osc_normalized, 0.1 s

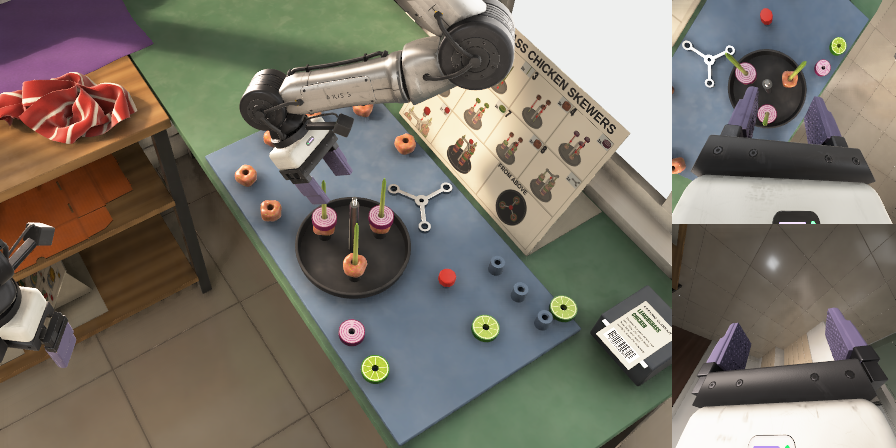R 597 20 396, 0 0 -100, 0 100 0, 94. L 192 331 228, 27 58 -77, 91 -42 0, 59. Base. Camera 917 436 1219, -54 -7 -84, -13 99 0

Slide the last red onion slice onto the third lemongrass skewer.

[0.000, 0.000, 0.000, 0.000, 0.000, 0.000, -1.00, 0.127, 0.051, 0.012, -0.003, -0.006, 0.103, -0.25, 0.000, 0.000, 0.000]
